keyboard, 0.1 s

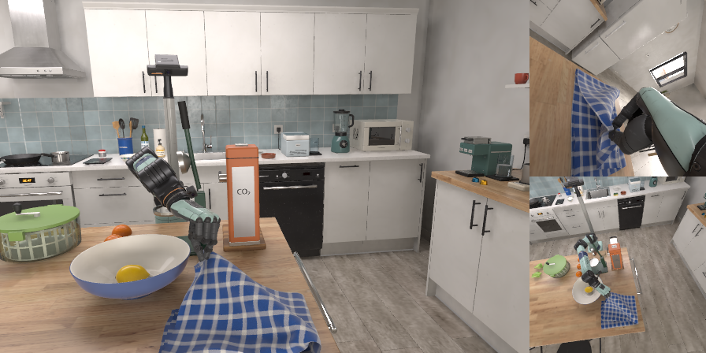R -136 354 760, 12 92 -37, 91 -26 -33, 0, tips 13 32 123, 19 40 121, 6 45 63, -10 43 56, -22 42 51. Camera 1396, 0 22 98, 100 1 0

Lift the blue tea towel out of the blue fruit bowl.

> d3 r18 w8 i1 q1 l3
